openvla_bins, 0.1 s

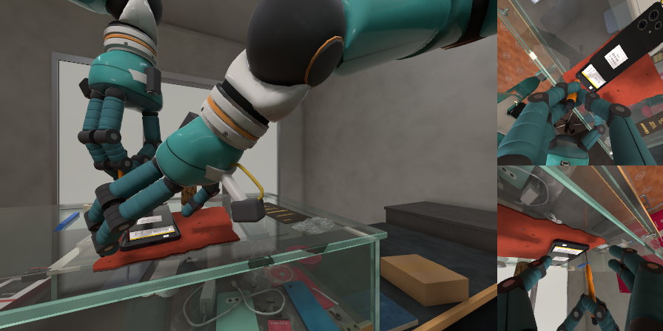R -115 67 210, -64 69 34, -47 0 -88, 85, tips 0 -51 145, 12 51 147, -12 51 147. L -160 6 226, -1 100 -1, 25 1 97, 0, tips 0 3 144, 12 -7 146, -12 -3 144. Base. Head -22 0. Camera 113, 0 -100 0

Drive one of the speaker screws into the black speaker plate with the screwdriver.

128 128 128 128 128 128 172 128 128 128 128 128 128 128 128 128 128 128 127 128 168 128 0 128 128 128 128 128 128 128 128 128 128 128 128 128 128
